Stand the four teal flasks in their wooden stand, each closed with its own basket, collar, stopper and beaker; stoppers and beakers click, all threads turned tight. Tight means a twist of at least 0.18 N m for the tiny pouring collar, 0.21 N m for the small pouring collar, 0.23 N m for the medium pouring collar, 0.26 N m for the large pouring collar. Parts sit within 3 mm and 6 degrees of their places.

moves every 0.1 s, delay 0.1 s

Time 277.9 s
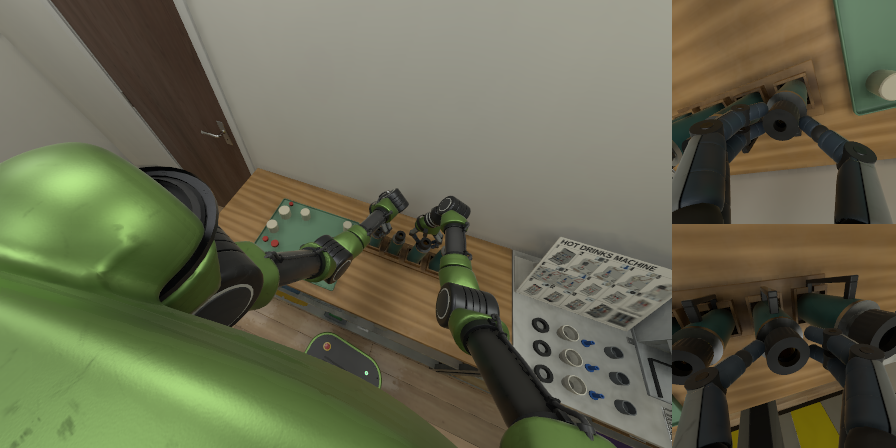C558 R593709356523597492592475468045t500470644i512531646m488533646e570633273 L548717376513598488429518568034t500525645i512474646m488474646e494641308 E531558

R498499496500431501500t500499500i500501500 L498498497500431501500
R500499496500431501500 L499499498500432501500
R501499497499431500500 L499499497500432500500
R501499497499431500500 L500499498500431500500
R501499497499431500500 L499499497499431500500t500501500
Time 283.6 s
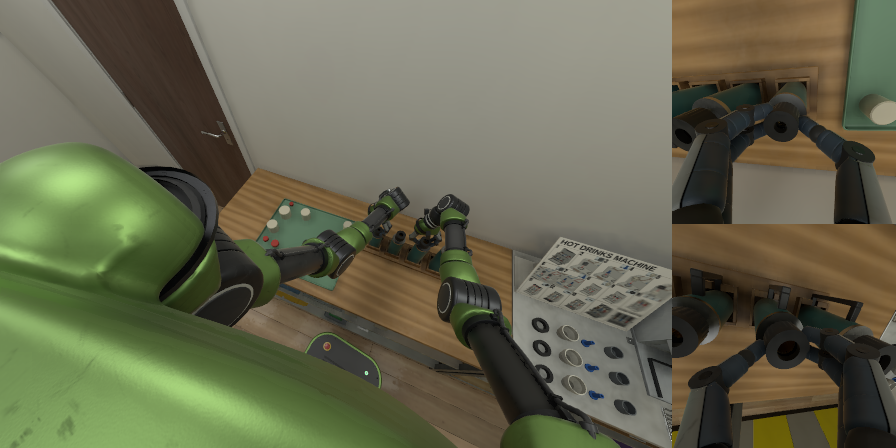C558 R592709356523597491592476469036t500473644i512527646m488527646e571632274 L548718376512598486431518571026t500522644i512480646m488479646e495641309 E531558

R502501501502548499500 L502500499501548499500
R501501500501530499500 L501500499501530499500
R501501500501515499500 L501500499501515499500
hold
hold
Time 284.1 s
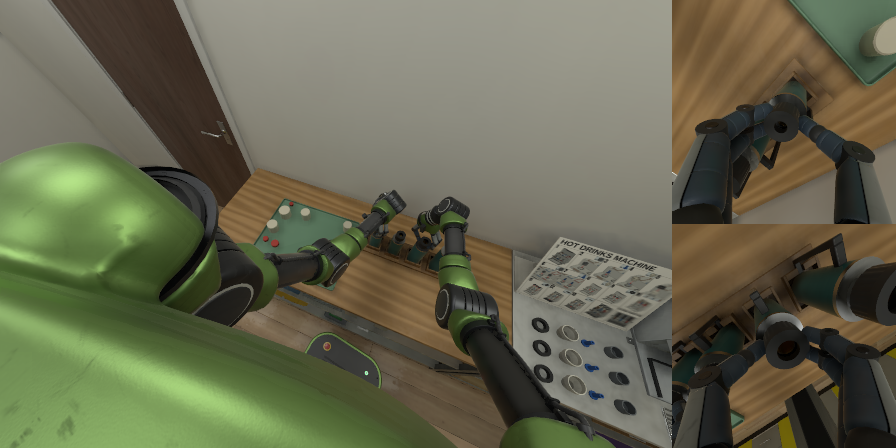C558 R592709356515597481563476426036t500473644i512527646m488527646e570634272 L548718376503598483478517596026t500522644i512480646m488479646e492643306 E531558

hold
R501500499501499499500t500514496i500488497m500488497 L500499499500498499500t500486496i500511497m500512497
R501499500501497499500t500505499i500496499m500496499 L500499499500497500500t500495499i500504499m500504499
R501499500500492499500t500499500i500501500m500501500 L500498499500492500500t500501500i500499500m500499500
R500499499500484500500t500498500i500502500m500502500 L499499499500485500500t500502500i500498500m500498500
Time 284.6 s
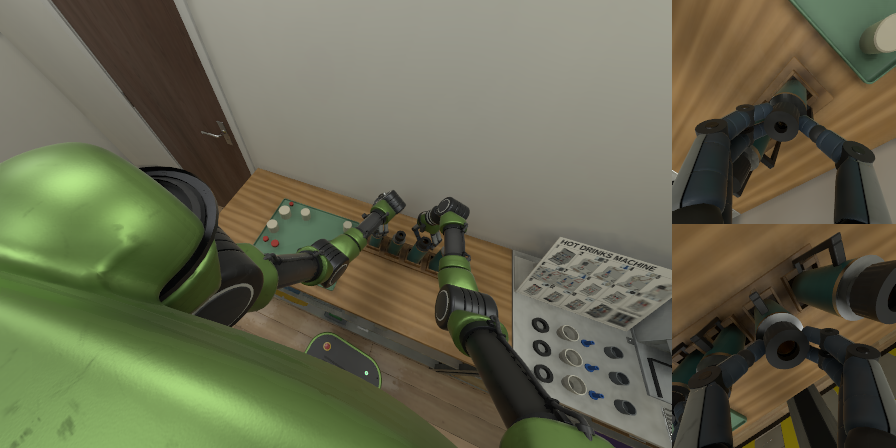C558 R593709356516597482564476427038t500472644i512527646m488527646e570634272 L548718376504598483476518596027t500523644i512479646m488478646e492643306 E531558

R500499498500466500500t500497500i500503500m500503500 L499499498500466500500t500503500i500497500m500497500
R499499497500449500500t500497500i500503500m500503500 L498499498500449500500
R499499497501437500500m500503500 L499498498500436500500i500498500
R498499497500433500500 L498498498500432500500
R499499496500431500500t500499500 L498499497500430501500
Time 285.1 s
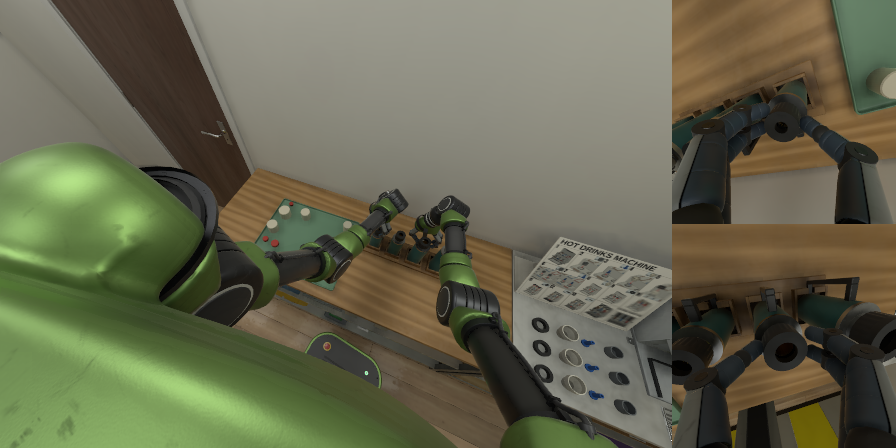C558 R593709356523597492592475470045t500469644i512531646m488531646e571632274 L548718376513598487431518570033t500526645i512476646m488475646e495641309 E531558

R499498496500431500500 L498499497500430501500t500499500
R500499496500431501500 L499498497500430501500t500501500i500498500m500499500
R500499496499431501500 L499498497500430501500i500497500m500498500
R501499496499431500500t500501500 L499498497500430500500
R501498497499431500500 L500499498499430500500t500501500
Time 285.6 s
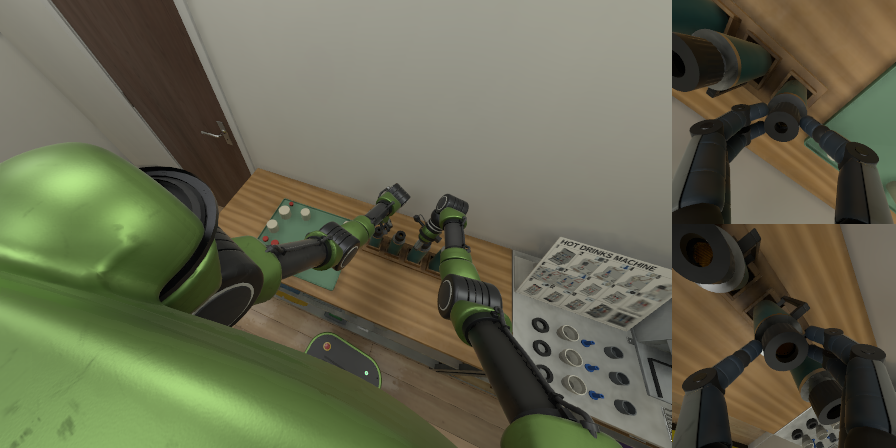C558 R593710356516597518566475571047t500467644i512532646m488532646e571628278 L548718375516598507408518464036t500527645i512474646m488474646e499634316 E531558

R501499497500432500500 L500499497499431500500t500501501
R501498498500432500500 L500499498499431500500t500501501
R501499498500431500500 L500498498500430500500t500501501
R501498499500431499500 L501499498500430500500
R501499499500431499500 L501498498500430500500
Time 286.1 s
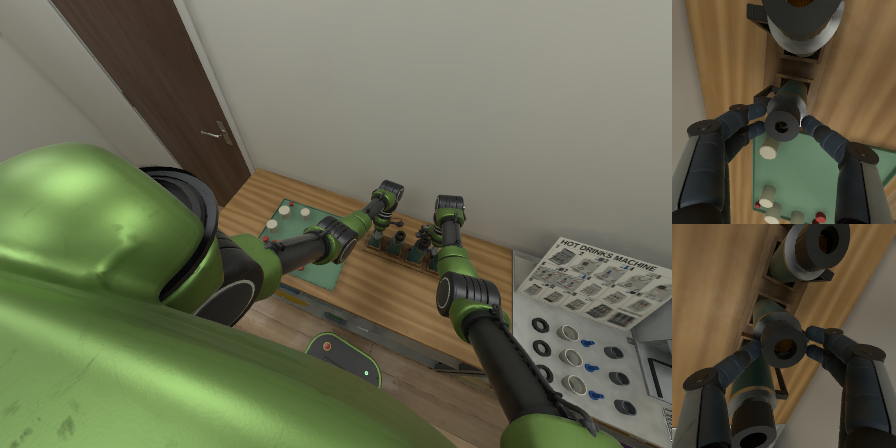C558 R593709356492597524472475593046t500468644i512532646m488532646e569629277 L548718375502598518486518403038t500528646i512473646m488473646e496635317 E531558

R501499500500431499500 L501499499500430499500
R501499500500431499500 L500499500500430499500
R500499500500431499500t500499500i500501500m500501500 L500499500500430499500
R500499500500431499500t500499501 L500499500500431499500
R500498501500433499500t500498501 L501499500500432499500
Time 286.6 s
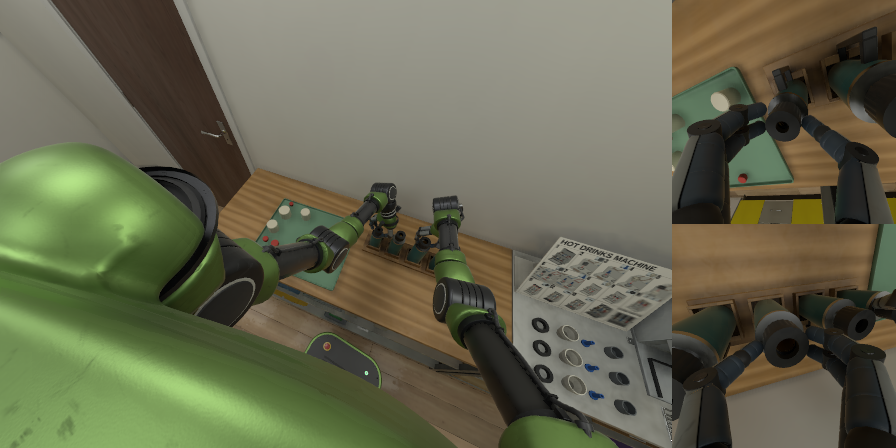C558 R593709356476597508409475532046t500468644i512532646m488532646e568631275 L548718376487598512571518432039t500528646i512473646m488473646e491639314 E531558

R500499500500441499500 L500499500500440499500
R500499500501453500500 L500499499501452499500
R500499499501471500500 L500499499501471500500
R500499499501486500500 L500500498501486500500
hold
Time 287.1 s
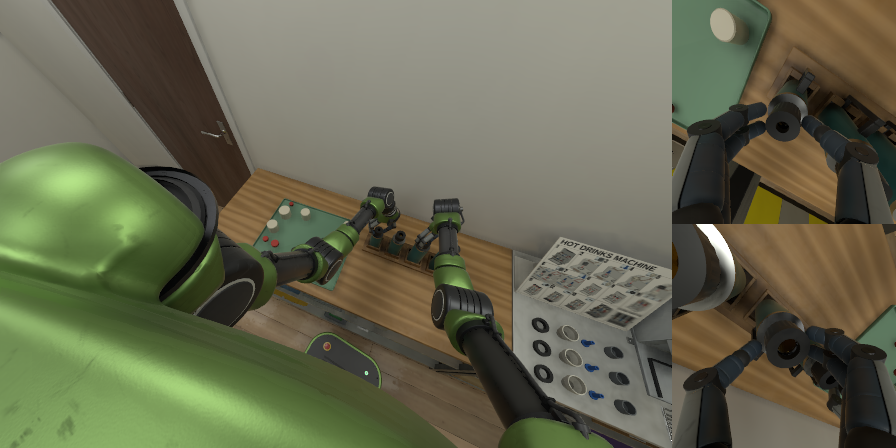C558 R593709356479597488414476455049t500466645i512532646m488532646e568634272 L548718376483598499598517506039t500528646i512473646m488473646e488644308 E531558

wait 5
L499499499
hold
hold
Rt500505500i500495500m500495500 Lt500495500i500504501m500504501
hold
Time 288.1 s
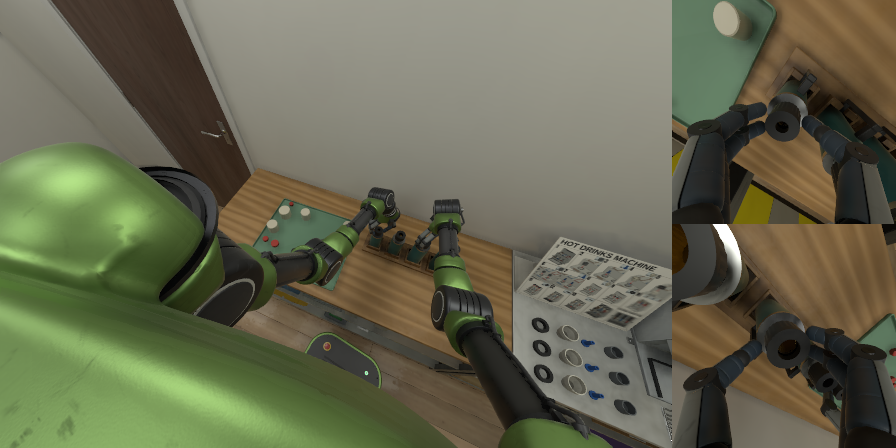C558 R593709356479597488416476452048t500467645i512532646m488532646e568634272 L548718376483598499598517510038t500528646i512473646m488473646e487644308 E531558

R499499498t500505500 Lt500495500i500504500m500505500
Rt500501500i500500501m500500501 Lt500499500i500501500m500501500
Rt500508498i500495499m500495499 Lt500494498i500504498m500504498
Rt500516495i500488497m500488497 Lt500487495i500510497m500510497
Rt500521493i500483495m500483495 Lt500479492i500515495m500516495
Lt500480492i500515495m500515495
Rt500520493i500483495m500483495 Lt500480492i500516495m500516495
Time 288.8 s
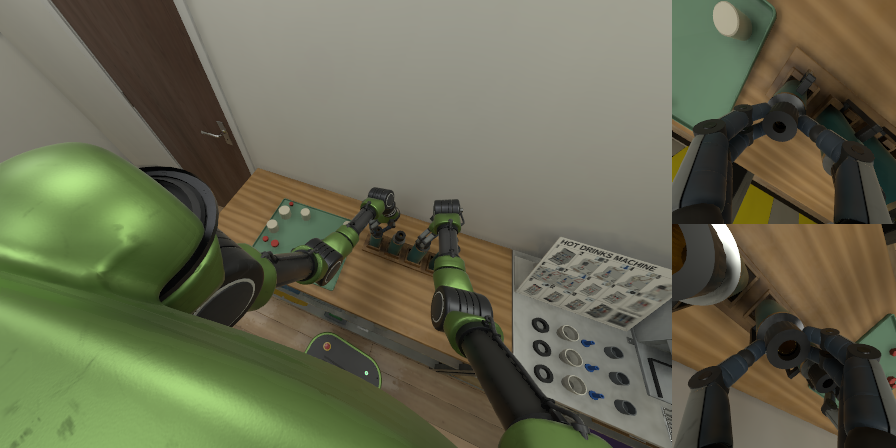C558 R593709356479597488416476452037t500473644i512527646m488527646e567635272 L548718376483598499598517510027t500522644i512478646m488478646e487644307 E531558

hold
R500498498500505500500 L499498498500505500500t500481493
R500499498500514500500 L499499498500514500500
R500500497500529500500 L499500498500530500500
R500500497500546500500 L499500497500548500500
R500500496500560500500 L499500497500561500500
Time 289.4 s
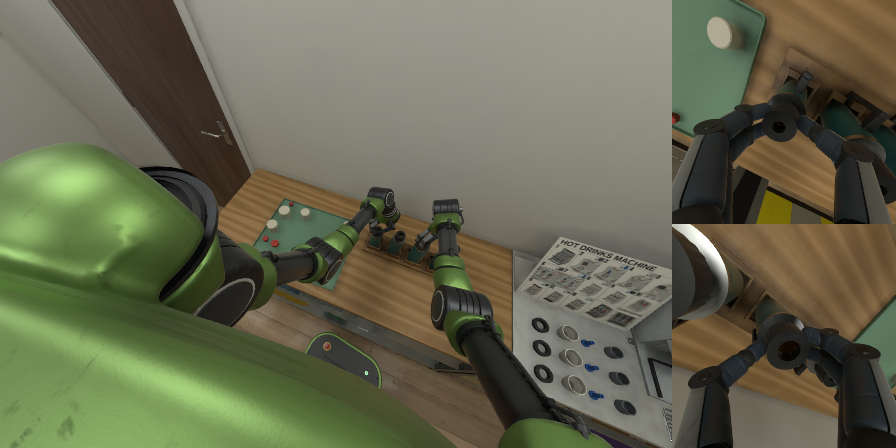C558 R593710356477597493407476471037t500473644i512527646m488527646e567634272 L548718376483598503598517488027t500522644i512478646m488478646e488644308 E531558

R500500496500566500500 L499500497499568500500
R499500496500568500500 L498500497499569500500
R499500497500568500500 L498500498499570500500
R498500497499568500500 L498500498500570500500
R498500497499568501500 L498500498500570501500
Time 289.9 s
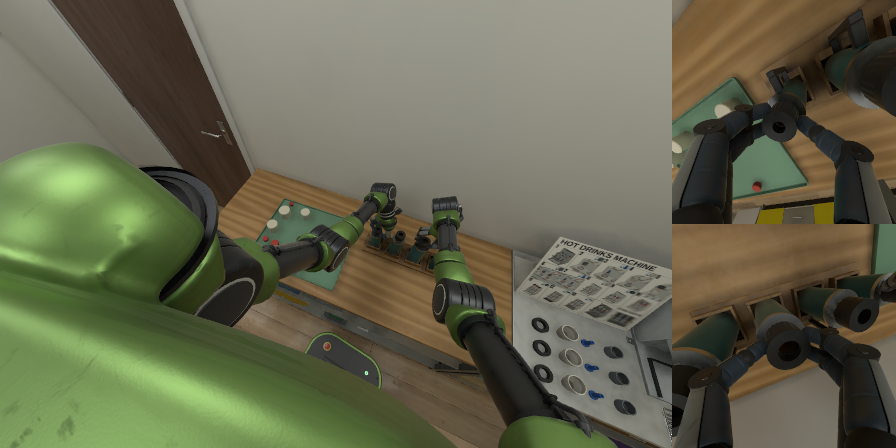C558 R593710356483597518432476569036t500474644i512527646m488527646e569630276 L548718376495598517532518407026t500522644i512478646m488478646e494637316 E531558

R498500497500568501500 L497500498500570501500
R498500498500568501500 L497500499499569501500
R497500499500568501500 L498500500499569501500
R497500499500568501500 L498500500500569501500
R497500500500568501500 L498500500500570501500
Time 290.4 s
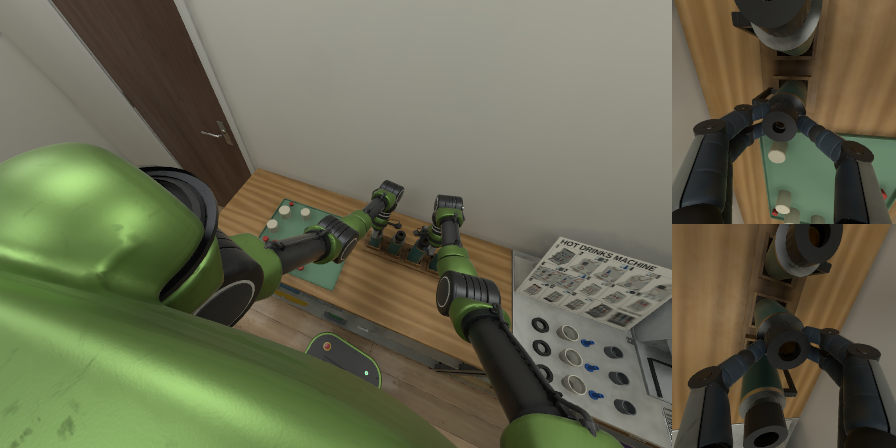C558 R593710356507597523524476594036t500474644i512527646m488527646e570628279 L547718376512598513435518426026t500522644i512478646m488478646e499632319 E531558

R498500500501568501500 L498500500500570500500
R498500501501568501500 L499500500500570500500
R499501501501569500500 L500500500501570500500
R499501502501569500500 L500500500501570501500
R500501502501569500500 L500500501501570501500
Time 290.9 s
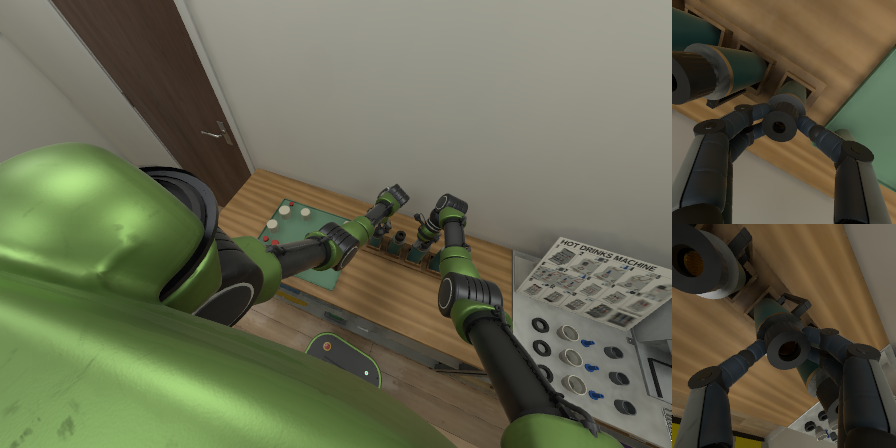C558 R592710356523597508589476538036t500474644i512527646m488527646e571628278 L547718376518598497402518510026t500522644i512478646m488478646e499635315 E531558

R500501502502568500500 L501500501501570500500
R501500502502568500500 L502500500501570500500
R501501502502563499500 L502500500501565499500
R502500501501555499500 L502500499501555499500
R501500501501539499500 L501500499501539499500
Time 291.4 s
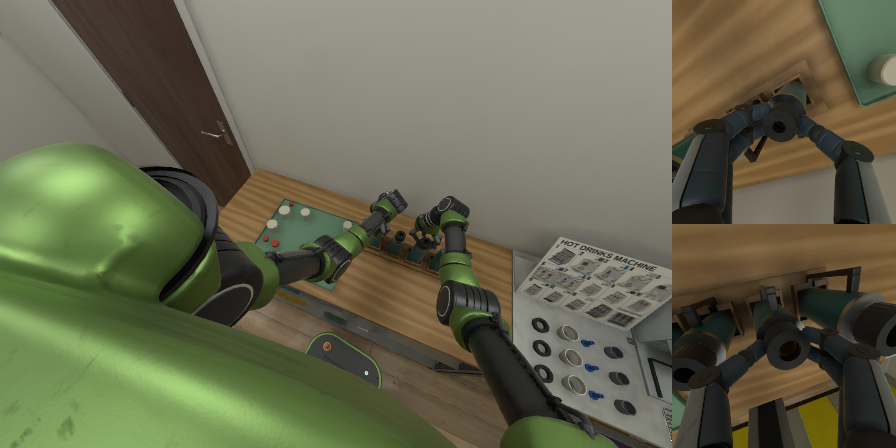C558 R592710356518597484576475440036t500474644i512527646m488527646e570632273 L547718376506598483464518592026t500522644i512478646m488478646e493642307 E531558

R501500500501522499500 L501500499501522499500
R501500500501508499500
R500500499
hold
hold
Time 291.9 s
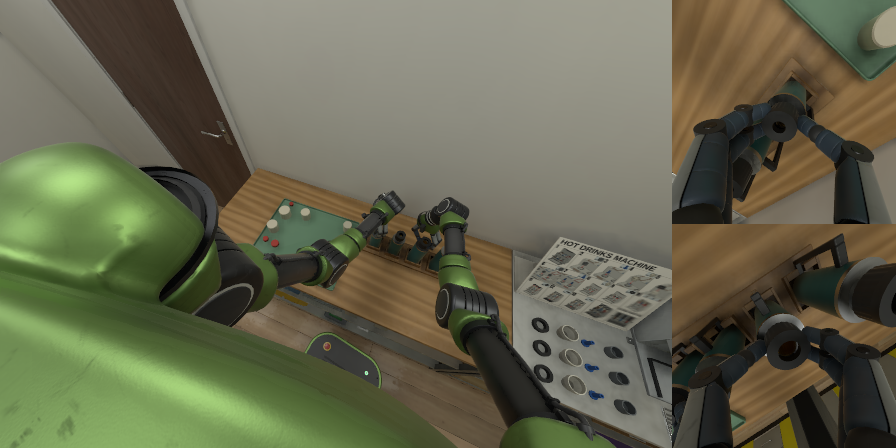C558 R592710357515597482563476427036t500474644i512527646m488527646e570633273 L548719377503598483483517597026t500522644i512478646m488478646e491644306 E531558

R500499498500499499500t500510498i500492498m500491498 L500499498500499500500t500490497i500508498m500508498
R500499498500497499500t500499500i500499500m500499500 L500498498500497500500t500501500i500501500m500501500
R500499498500493500500t500499500i500501500m500502500 L500498498500492500500t500502500i500499500m500499500
R499499498500485500500t500498500i500503500m500503500 L500498498500484500500t500502500i500497500m500497500
R499499497500467500500t500498500i500504500m500504500 L499499498500466500500t500502500i500496500m500496500
R499499496500449500500i500503500 L499499498500447500500m500497500
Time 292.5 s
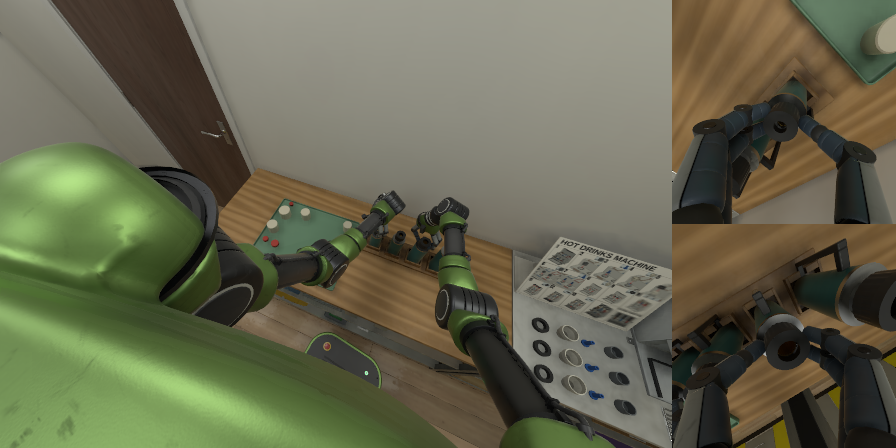C558 R592710356518597484572476434042t500471644i512529646m488530646e570633273 L548718376505598483470518594032t500525645i512476646m488476646e492643307 E531558

R499499496500437500500t500498500 L498499498500434500500
R499498497500433500500 L498498498500429500500
R499499496500432500500 L498499497500429501500
R499498496500432500500 L498498498500429501500
R500499496499432500500 L499498497500429501500
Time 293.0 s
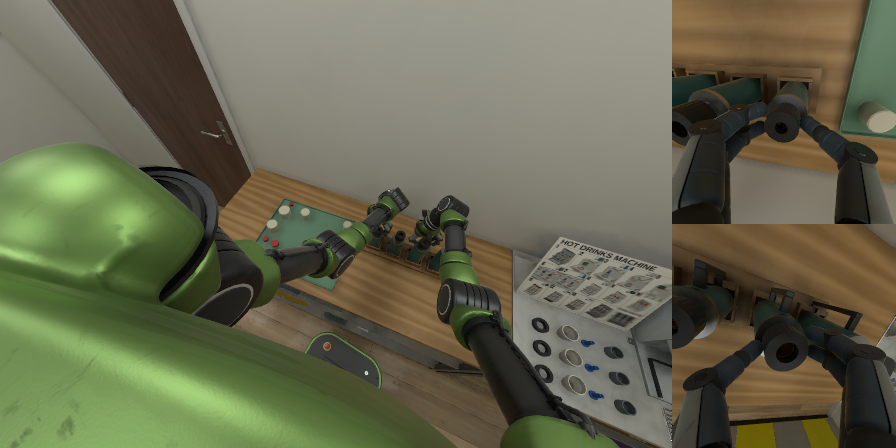C558 R592710356524597505595475520046t500468644i512531646m488532646e571630275 L547718376518598495405518527035t500526645i512474646m488474646e498637313 E531558

R500499497499432500500 L499498497500428501500t500501500m500499500
R500499497499432500500 L499499497499428500500i500499500
R501498497499432500500 L499498498499428500500
R502498497499432500500 L500499497499428500500t500501500
R502498497499432500500 L501498498500428500500
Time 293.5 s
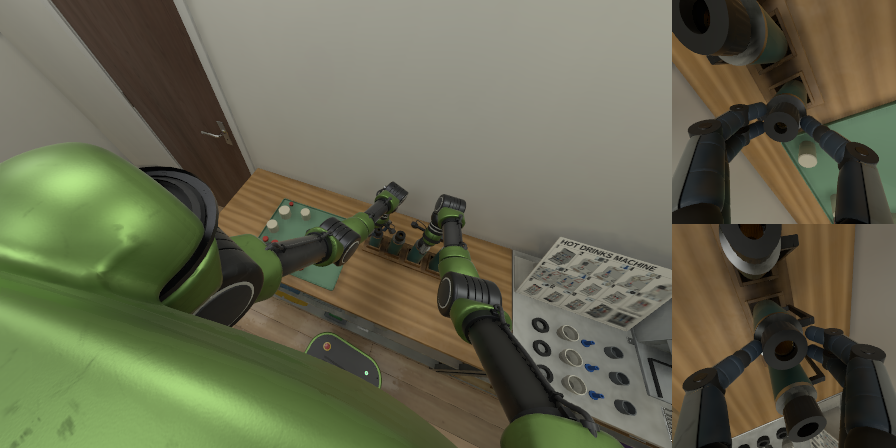C558 R593710356511597523541475588047t500468644i512531646m488532646e570628278 L548718375514598512425518437037t500527645i512473646m488473647e499633317 E531558

R501499498500431500500 L501499498500428500500t500501500
R501499498500431500500 L500499498500429500500
R501499499500431500500 L500499499499429499500
R501498500500432499500t500499501i500501500 L500499499500428499500
R500498501500432499500 L501498500500428499500
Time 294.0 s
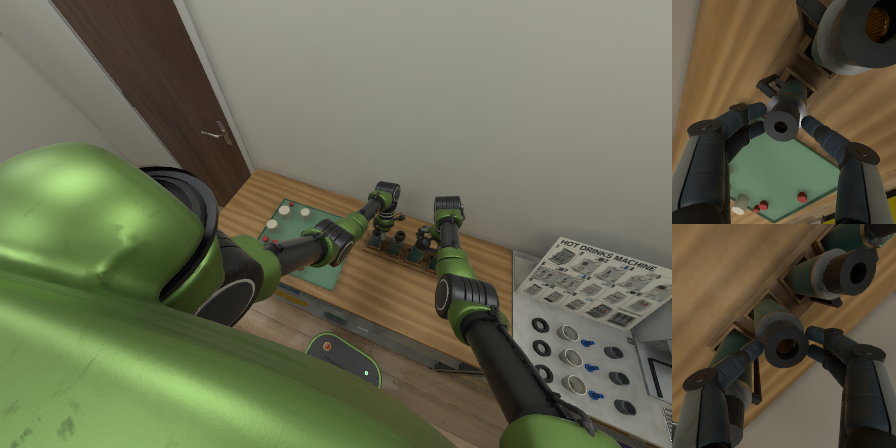C558 R593710355486597520446475580047t500468644i512531646m488532646e569629277 L548718375496598518520518404038t500528645i512473646m488473647e495636317 E531558

R500499500500432499500t500498501m500501500 L501499499500428499500
R500499500500432499500 L500499500500428499500
R500499500500433499500 L500499500500430499500
R500499500501442499500 L500499500500439499500
R500500500501454500500 L500499499501452499500
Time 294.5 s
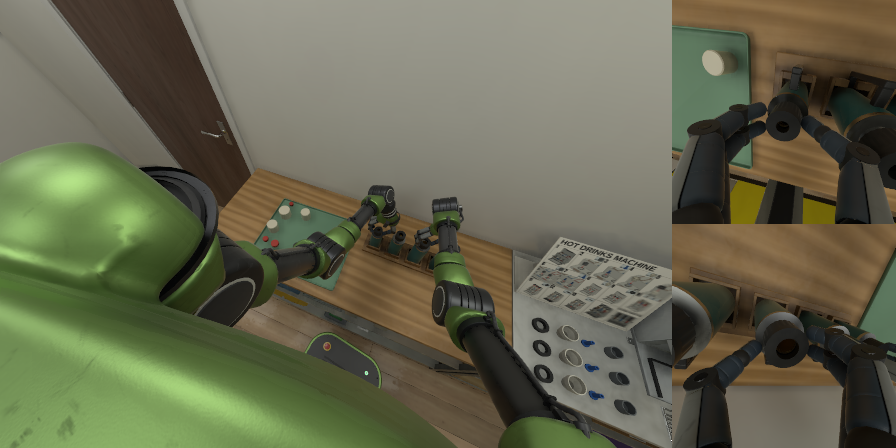C558 R593710356476597498403475495049t500466645i512532646m488533646e568633274 L548718376483598504595518473038t500528645i512473646m488473647e489642310 E531558

R500499500501472500500 L500499499501470500500
hold
R500499499500496500500
hold
hold
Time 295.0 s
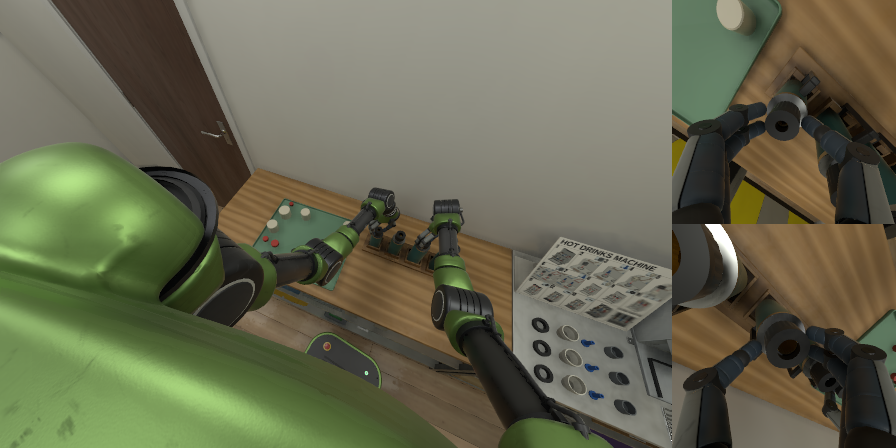C558 R593710356479597488414476454049t500466645i512532646m488533646e568634273 L548718376483598497597517518038t500528645i512473646m488473647e488644307 E531558

R499499498t500504500i500496500m500496500 Lt500497500i500504500m500504500
Rt500505500m500495500 Lt500496500m500505500
Ri500495500 L500500498i500504500
Rt500505500i500496500m500495500 Lt500501500i500504500m500504500
Rt500504499i500498500m500497500 Lt500499500i500501500m500501500
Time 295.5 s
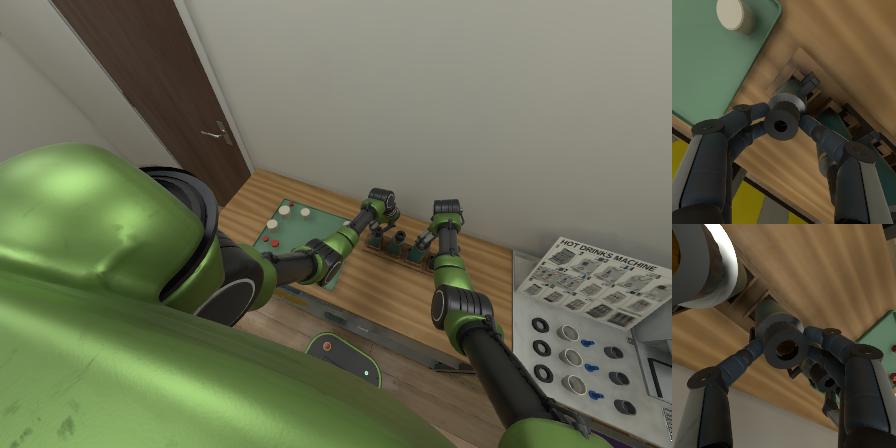C558 R593710356479597488414476455042t500470645i512529646m488529646e568634272 L548718376483598497597518517031t500525645i512476646m488477647e488644307 E531558

Rt500512497i500492498m500492498 Lt500491497i500507498m500507498
Rt500519493i500485496m500485496 Lt500482494i500512496m500512496
Rt500520493i500484495m500484495 Lt500480493i500515495m500515495
Rt500520493i500482495m500482495 Lt500481493i500516495m500515495
Lm500516495
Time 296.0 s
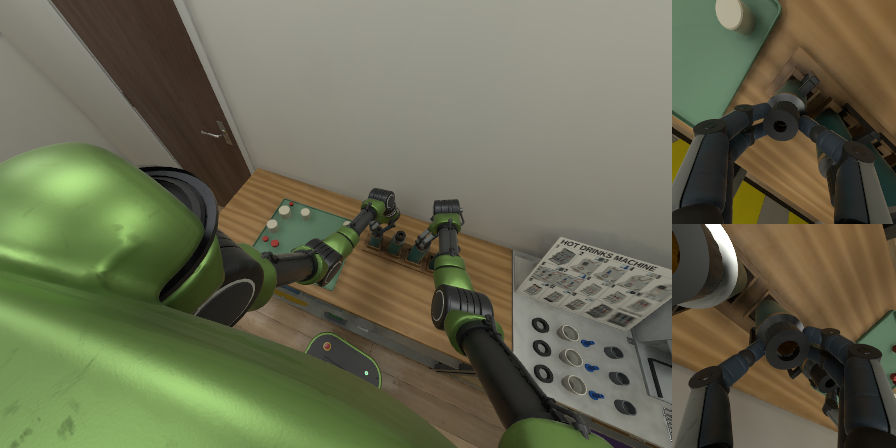C558 R593710356478597488414475455037t500474644i512528646m488528646e568634272 L548718376483598497597518517026t500522644i512478646m488479646e487644307 E531558

R499498498500501500500 L499498499500501500500
R500499498500509500500i500483496 L499499499500510500500m500515495
R500499497500520500500 L499500498500521500500
R500500497500536500500 L499500498500539500500t500487497i500512497m500510497
R500500496500550500500 L499500497500554500500t500488497i500511497
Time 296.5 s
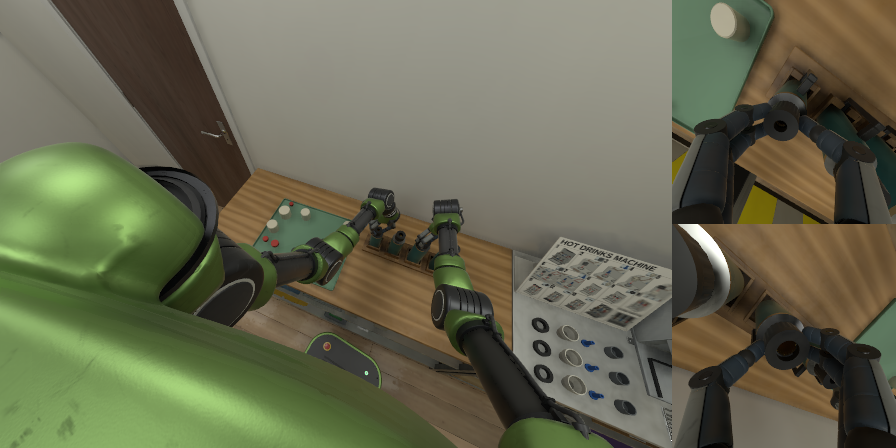C558 R593710356477597492409475467037t500474644i512527646m488528646e568634273 L548718376482598500598518502026t500522644i512479646m488480646e488644308 E531558

R500500496500559500500 L499500497500564500500t500486495i500513496m500511496
R500500496500563500500 L499501497499568500500t500483494i500514495m500513496
R499500497500564500500 L499500497499569500500t500481493i500516494m500514495
R499500497499564500500 L498500498499569500500
R499500497499564500500 L498500498499569500500
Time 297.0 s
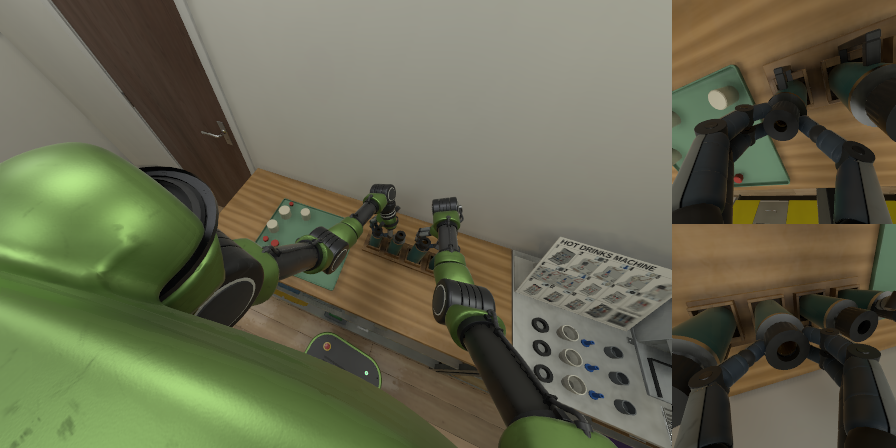C558 R593710356479597513417475550037t500474644i512527646m488528646e568632275 L548719376490598515558518421026t500522644i512479646m488480646e492639314 E531558

R499500497499563500500 L497500498499569501500
R498500497500563500500 L497500498500569501500
R498500498500563500500 L497500498500569501500
R497500498500564501500 L498500499500569501500
R498500499500564501500 L498500500500569501500
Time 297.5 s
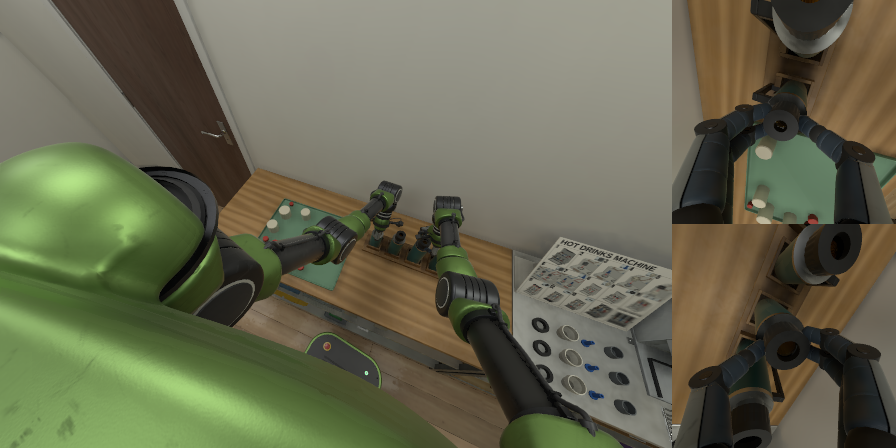C558 R593710356501597524503476597037t500474644i512527646m488528646e570628279 L548719376510598515452518414026t500522644i512479646m488480646e498633319 E531558

R498500499500564501500 L499500500500569501500
R498500500501564500500 L498500500501569501500
R498500500501564500500 L499500500501569501500
R498500501501564500500 L499500500501569501500
R499500501501564501500 L500500500501569501500
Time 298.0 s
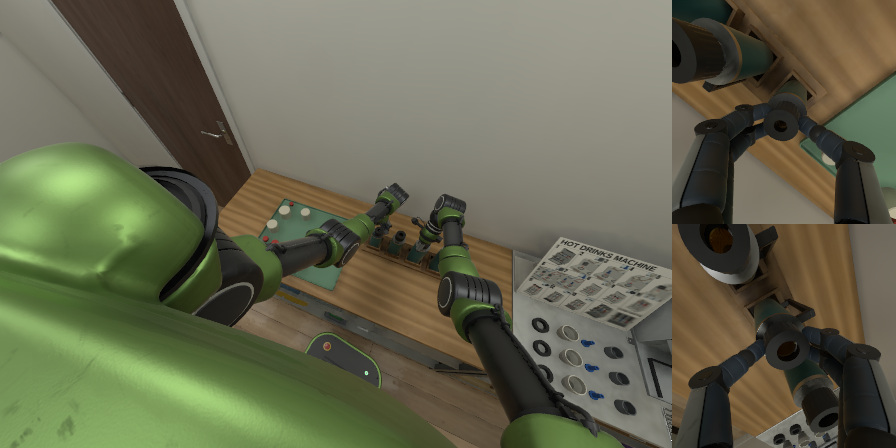C558 R592710355520597514576476561037t500474644i512527646m488528646e571628278 L548719376518598501403518487026t500522644i512479646m488480646e499634316 E531558

R500500502501564500500 L500500501501569500500
R501500502502564500500 L500500501501569500500
R501500502502563500500 L501500500501569500500
R501501501502559499500 L501500500502564500500
R501501501501553499500 L501500500502557499500
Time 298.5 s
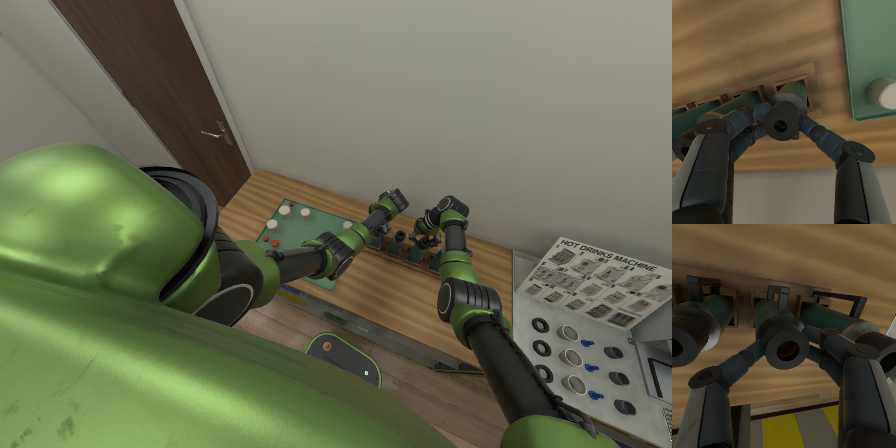C558 R592710356523597492593476473037t500474644i512527646m488528646e571631275 L548719376510598485439518577026t500522644i512479646m488480646e496640310 E531558

R502501501501544499500 L501500500501547499500
R502500501501535499500 L501500499501538499500
R502500500501522499500 L501500499501524499500
hold
hold
